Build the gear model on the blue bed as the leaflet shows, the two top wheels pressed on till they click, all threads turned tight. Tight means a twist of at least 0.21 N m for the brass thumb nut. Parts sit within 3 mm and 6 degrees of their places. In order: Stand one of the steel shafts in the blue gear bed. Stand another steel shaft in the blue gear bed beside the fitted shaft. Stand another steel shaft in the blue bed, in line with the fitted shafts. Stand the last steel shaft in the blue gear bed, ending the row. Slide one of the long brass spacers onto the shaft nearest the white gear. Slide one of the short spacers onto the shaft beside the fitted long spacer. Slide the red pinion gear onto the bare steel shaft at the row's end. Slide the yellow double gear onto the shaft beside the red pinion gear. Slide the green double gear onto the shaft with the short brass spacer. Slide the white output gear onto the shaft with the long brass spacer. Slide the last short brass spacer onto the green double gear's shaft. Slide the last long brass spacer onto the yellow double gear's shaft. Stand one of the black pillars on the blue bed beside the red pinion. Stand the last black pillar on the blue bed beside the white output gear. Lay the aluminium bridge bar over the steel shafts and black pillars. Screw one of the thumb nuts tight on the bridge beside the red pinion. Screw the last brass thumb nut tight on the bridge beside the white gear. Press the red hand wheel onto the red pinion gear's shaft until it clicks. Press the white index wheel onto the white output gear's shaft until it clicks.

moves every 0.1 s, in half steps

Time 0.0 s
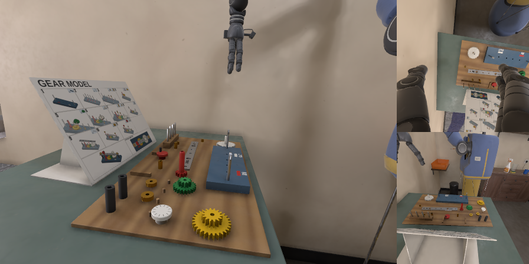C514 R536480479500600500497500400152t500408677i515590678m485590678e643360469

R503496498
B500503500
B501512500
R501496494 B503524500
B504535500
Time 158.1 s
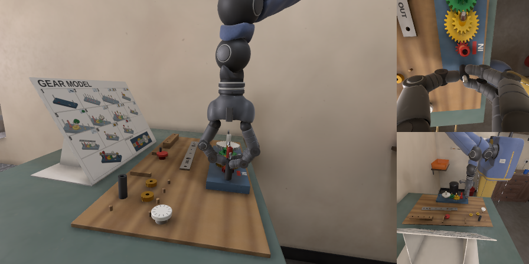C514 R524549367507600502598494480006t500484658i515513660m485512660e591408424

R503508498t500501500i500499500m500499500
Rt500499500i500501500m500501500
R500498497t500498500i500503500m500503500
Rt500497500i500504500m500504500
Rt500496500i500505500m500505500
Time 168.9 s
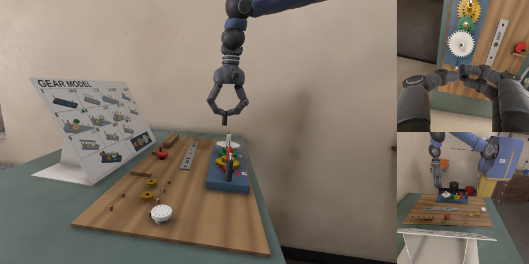C514 R529526432500600500400500497007t500483658i515513660m485512659e633404426

R533494536500526500500
R516500518501518502500
R505504504502510499500
R503506498502504499500
R500504497
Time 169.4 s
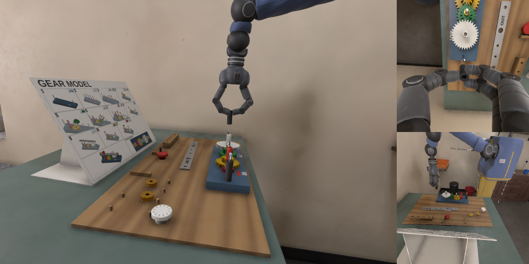C514 R533527437500600500401500512007t500483658i515513660m485512659e636404426

R503502498
R503502498
hold
hold
hold
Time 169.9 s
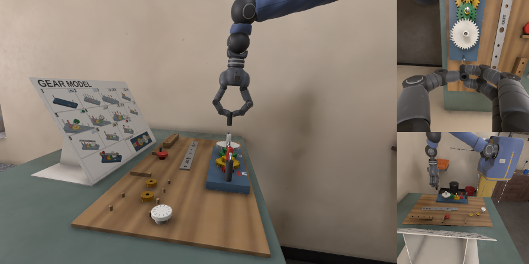C514 R533528437500600500401500511007t500483658i515513660m485512659e636405426

R501498494
R501502492500500503500
R502504489498500504500
R502502489498500504500
R500502490498500504500
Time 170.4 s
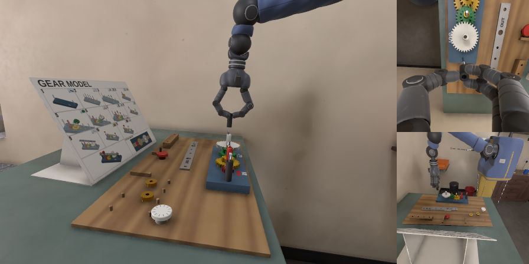C514 R533529435498600499401498511007t500483658i515513660m485512659e638405426

R502504489498500504500
R503506490498500504500
R503506493
R502506496
R500506497
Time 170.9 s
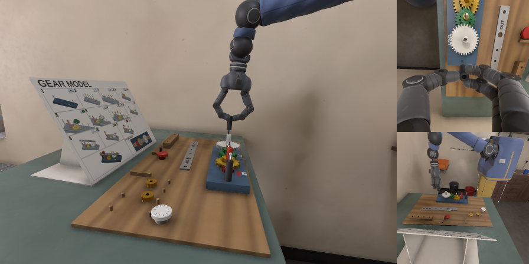C514 R533531434496600498401496512007t500483658i515513660m485512659e639407426

R500508497
R500508497
R502506499
R503500498
hold
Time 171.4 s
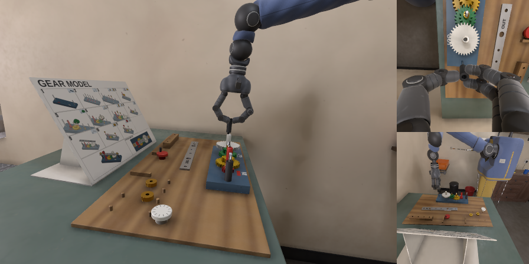C514 R533534434496600498401496512007t500483658i515513660m485512659e639408427

hold
R500500497
R500512497t500501500
R502528499
R502540499
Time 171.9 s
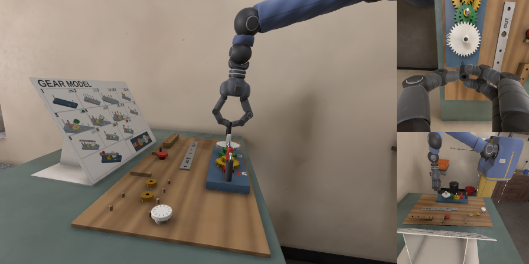C514 R533538434496600498401496512007t500483659i515513660m485512659e638410428

R502546499
R500546497
R502542496
R503530498
R502518496i500497499m500499500
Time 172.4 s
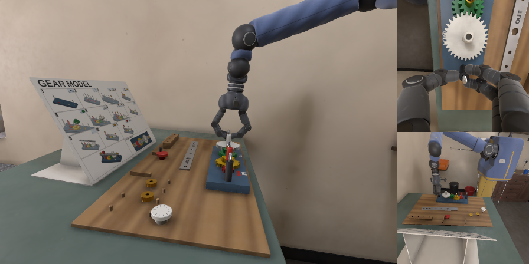C514 R533549434496600498401496512007t500483659i515513660m485512659e636416430

R502508496t500501500i500499500
Rt500499500i500501500m500501500
Rt500497500i500503500m500502500
Rt500496500i500504500m500504500
R502498499t500495500i500505500m500505500
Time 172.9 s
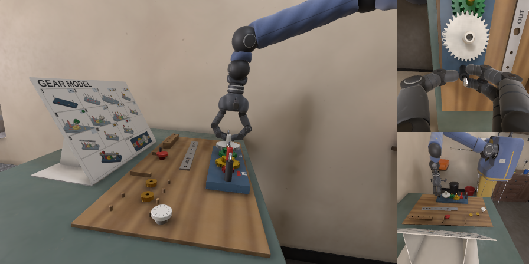C514 R533550434496600498401496512013t500480659i515516660m485514660e635416430

Rt500492500i500511500m500513500
Rt500494500i500509500
Rm500508500
Rt500499500
Rm500500501
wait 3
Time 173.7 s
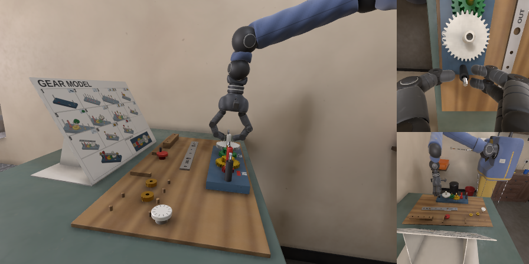C514 R533550434496600498401496512030t500473659i515525660m485525660e635416430

R500484497
R500472497
R503458498
R503452498
R502456499
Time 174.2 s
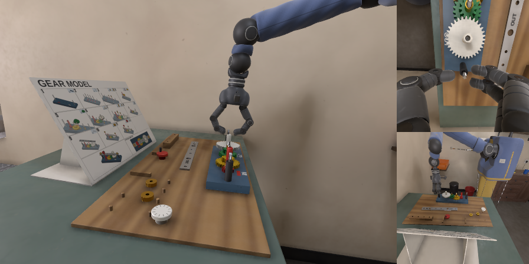C514 R533543434495600498401496512030t500473659i515525660m485525661e637413429

R502468499
R502484499
hold
hold
hold
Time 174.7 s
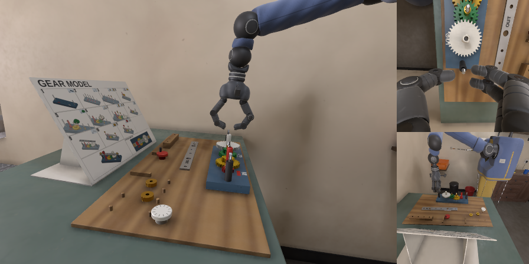C514 R533539434496600498401496512030t500473659i515525660m485525661e638411428

R502496496
Rt500493508i500507507m500507507
Rt500475517i500527517m500527517
Rt500450520i500551519m500550519
Rt500445510i500556510m500556510
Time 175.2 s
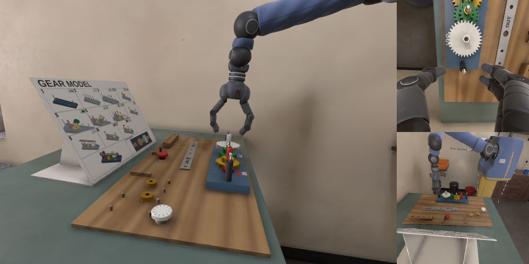C514 R533539434496600498401496512099t500439679i515561680m485560680e638411428

hold
Rt500479497i500520497m500520497
hold
hold
R496484498t500504500i500495500m500496500
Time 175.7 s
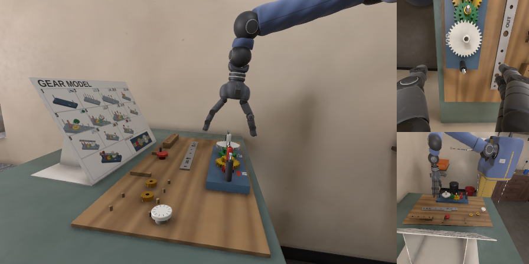C514 R533539434496600498401496512152t500408677i515590678m485590678e638411428

R490472497t500512500i500488500m500488500
R479472495i500488500
R471478494502500499500t500510499i500489499m500489499
R465484493t500508500i500489500m500489500
R463488492502498499500t500507500i500488500m500489500e461520511
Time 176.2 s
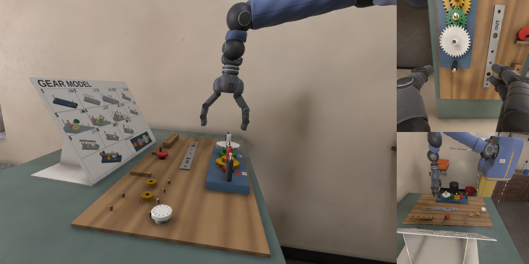C514 R525534433496600498401496511125t500424677i515572678m485572678e634413429

R463490492t500506500i500488500m500488500e456504504
R463492492t500506499i500488500m500489500e449488497
R463492492502500499500t500507499i500488500m500488500e453496499
R463494492t500508500i500488500m500488500e457514506
R463498492500498500500t500509500i500488500m500488500e460518506
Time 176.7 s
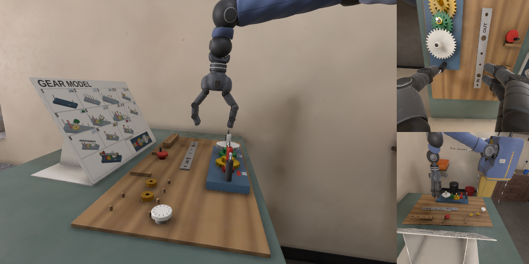C514 R515533432498600499401498510098t500434677i515554678m485555678e622413430

R461498493500498500500t500509500i500488500m500488500e453494497
R461498491t500510500i500488500m500488500e445476488
R461500491502500499500t500510500i500488500m500488500e446480490
R463504492t500510500i500488500m500488500
R465508493500498500500t500511500i500488500m500488500
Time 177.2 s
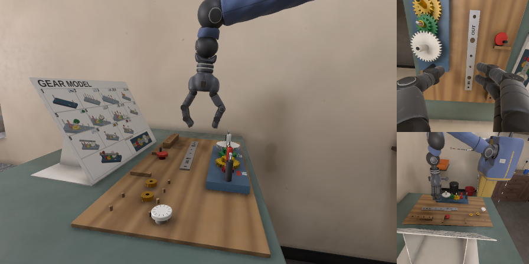C514 R504534430500600500400500510066t500449677i515537678m485538678e609408427

R467514494500498500500t500512500i500488500m500488500
R469518495t500512500i500488500m500488500
R475524496t500512500i500488500m500488500
R482530496t500512500i500495500m500495500
R492534496t500512500i500495500m500494500
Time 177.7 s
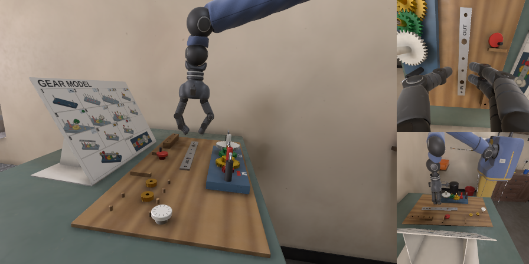C514 R497542429500600500400500509033t500467677i515522678m485523678e598410427

R498530497t500512500
R500520497t500502499i500497499m500497499
R500512497t500510497i500490497m500490497
R502506499t500503500i500499500m500499500
R503502498t500512497i500493498m500492498
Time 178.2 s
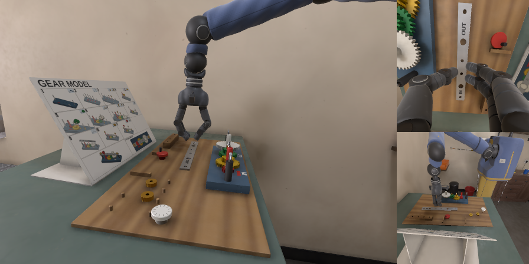C514 R497547429500600500400500509015t500478675i515516677m485516677e597413427

Rt500499502i500504502m500504502
Rt500503499i500499499m500499499
Rt500497502i500505501m500505501
Ri500503501
R502500499
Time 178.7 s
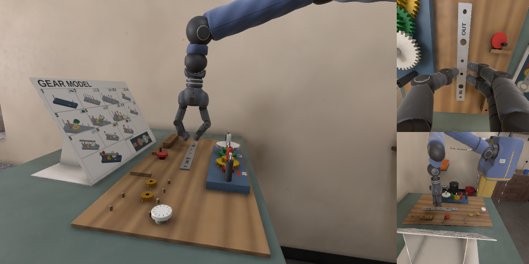C514 R497547429500600500400500509017t500479676i515519678m485518677e597413428

R502512499502498499500
R502528499
R502544499
R504550499
R504542499
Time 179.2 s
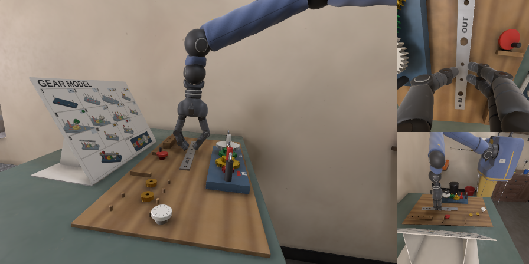C514 R497558430501600500400501508018t500479677i515519678m485519678e593417428

R504526499
R500510497
hold
Rm500501501
Rt500504500i500496500m500497501
Rt500505500i500499500m500496500
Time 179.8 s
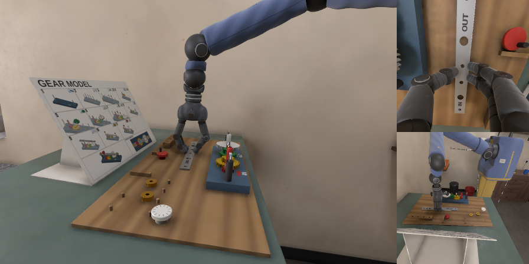C514 R497560430500600500400500508017t500479677i515519678m485519678e592419428

Rm500501500
Rt500506500i500501500
Rt500506500
Rt500506500m500501500
Rt500506500
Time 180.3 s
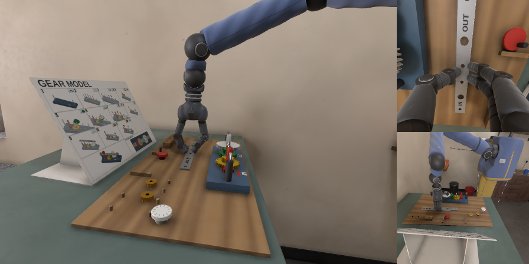C514 R497560430501600500400501508012t500485677i515519678m485520678e592418428

Rt500501500i500499500m500499500
Rt500506497i500495498m500495498
Rt500511495i500490497m500491497
Rt500515493i500488496m500489496
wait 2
R503498498
R503496498
R502490499
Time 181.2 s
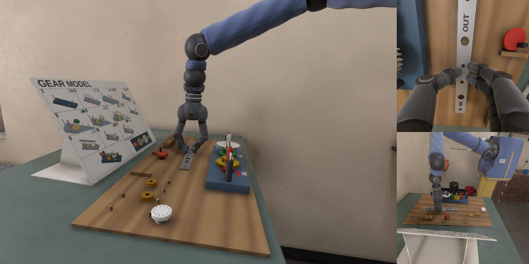C514 R497560430500600500400500508010t500486677i515518678m485518678e593419428

R500480497
R502466496
R504452495
R507428495e514470492
R509408491500498500500
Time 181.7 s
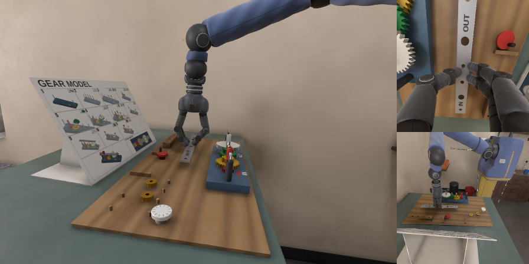C514 R497550429500600500400500508010t500486677i515518678m485518678e596414428

R514400482500494500500
R521410475500488500500
R518440480502474499500
R512472486500460497500
R509488491500452497500
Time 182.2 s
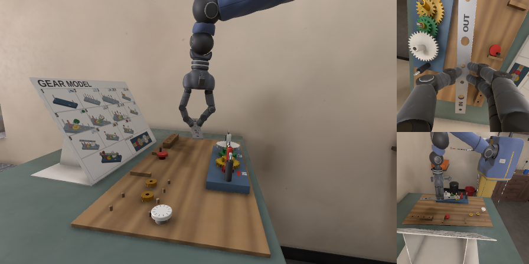C514 R501532425499600501401500489010t500486677i515518678m485518678e603405425

R509490491499450498500
R509488491500450500500e496480491
R509490489500452500500e495478489
R511490487500452500500
R509492489500452500500
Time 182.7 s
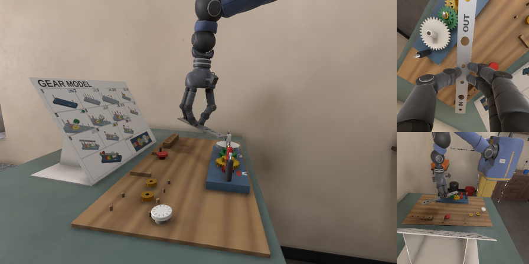C514 R503531423500600500416500446010t500486677i515518678m485518678e604398422

R512492489500452500500
R514492485500452500500
R516490481500452500500
R517490483500452500500
R517490483500452500500
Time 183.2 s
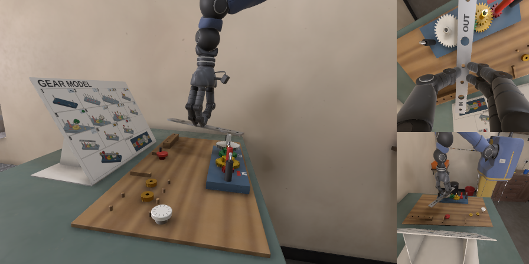C514 R506530419500600500448500414010t500486677i515518678m485518678e605393420

R514492482500452500500
R516492481500450500500e498478487
R516490484502450499500
R516490481500452500500
R516492481500452500500
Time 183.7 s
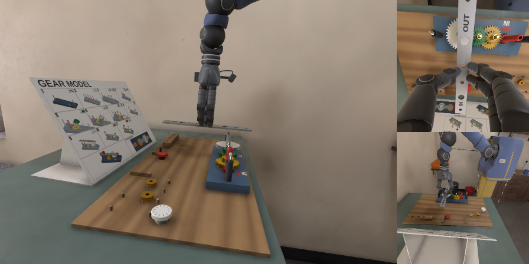C514 R510528415500600500492500400010t500486677i515518678m485518678e607387416

R516490484500452500500
R517492483500452500500
R514492482500452500500
R514490482500452500500
R517490483500452500500
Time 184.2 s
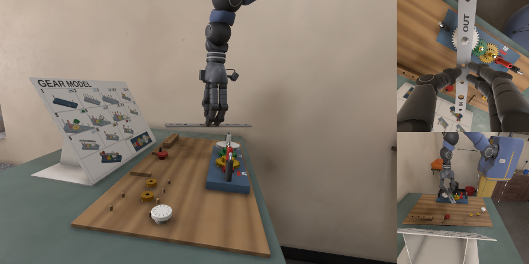C514 R513527411500600500537500407010t500486677i515518678m485518678e608382413

R517492483500450500500e498480487
R516490481500450500500
R518490480502452499500
R519492479500452500500
R519492479500452500500
